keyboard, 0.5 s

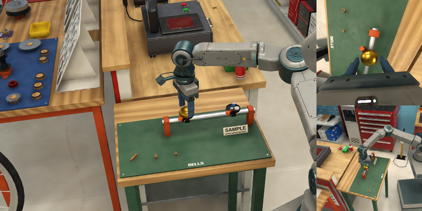R 25 971 1254, 0 100 0, -39 0 92, 62. Camera 1080, -5 60 80, 100 8 0

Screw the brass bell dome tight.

> q62
